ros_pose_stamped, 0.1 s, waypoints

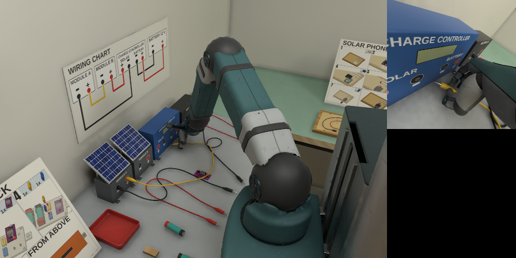R 408 -548 -3, 27 4 -96, 17 -98 1, 0, tips 18 34 106, 19 53 108, 6 44 71. Base. Camera 110 553 811, 18 -82 -54, -98 -22 0
pose: {position: {x: 0.4081, y: -0.5477, z: -0.0031}, orientation: {x: -0.986, y: -0.087, z: -0.139, w: 0.009}}
gripper: {position: 0.0000}
thumb: {thumb_x: 0.0182, thumb_y: 0.0335, thumb_z: 0.1062}
index: {index_x: 0.0194, index_y: 0.0533, index_z: 0.1081}
middle: {middle_x: 0.0060, middle_y: 0.0436, middle_z: 0.0714}
base: {forward: 0.0000, left: 0.0000, turn_left: 0.000}

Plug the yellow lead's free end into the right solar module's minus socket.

pose: {position: {x: 0.4082, y: -0.5478, z: -0.0030}, orientation: {x: -0.986, y: -0.088, z: -0.140, w: 0.010}}
thumb: {thumb_x: 0.0180, thumb_y: 0.0403, thumb_z: 0.1021}
index: {index_x: 0.0209, index_y: 0.0433, index_z: 0.1020}
middle: {middle_x: 0.0060, middle_y: 0.0436, middle_z: 0.0670}
